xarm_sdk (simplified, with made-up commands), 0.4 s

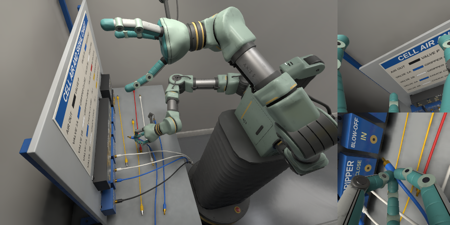R 638 -125 949, 69 -26 -67, -63 24 -74, 1, tips 0 -7 146, 10 3 146, -8 3 147. L 655 41 1536, 98 0 -17, 0 -100 0, 142, tips 0 82 147, 71 -41 147, -71 -41 147. Base. Camera 639 403 1732, -19 -65 -74, -98 20 8
right.set_servo_cartesian([638.4, -124.7, 949.5, -132.4, 0.1, -110.7])
right.set_gripper_position(9)
right.move_thumb(0.0, -7.4, 145.9)
right.move_index(10.1, 2.8, 146.3)
right.move_middle(-7.8, 3.1, 146.8)
left.set_servo_cartesian([654.6, 41.2, 1535.9, -178.9, -80.0, -1.1])
left.set_gripper_position(850)
left.move_thumb(0.0, 82.0, 146.6)
left.move_index(71.1, -41.0, 146.5)
left.move_middle(-71.1, -41.0, 146.5)
base.move(0.0, 0.0, 0.0)

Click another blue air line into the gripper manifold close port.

right.set_servo_cartesian([659.2, -108.6, 939.2, -131.7, -0.3, -94.1])
right.set_gripper_position(0)
right.move_thumb(0.0, -3.8, 144.1)
right.move_index(1.8, 0.8, 142.5)
right.move_middle(-0.5, 0.1, 143.0)
left.set_servo_cartesian([654.7, 41.0, 1535.8, -179.3, -80.0, -0.7])
